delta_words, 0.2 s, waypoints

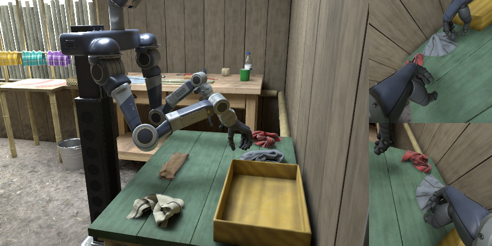R 210 503 1232, -3 100 4, 89 0 46, 24, tips 15 27 124, 21 66 126, 4 67 125, -12 67 121, -27 69 109. L 144 477 1452, -9 100 -4, -93 -7 37, 28, tips 15 -25 124, 21 -68 125, 4 -68 125, -13 -69 122, -28 -71 109. Base. Camera 580, -1 30 95, 100 2 0

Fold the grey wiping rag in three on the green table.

R right 7 down 7 away 3 ccw 9 tipright 1 open 1t500500500i500500500m500500500r500500500l500500500 L right 0 close 1t500500501i500500500m500500500r500500500l500500500 B500500500
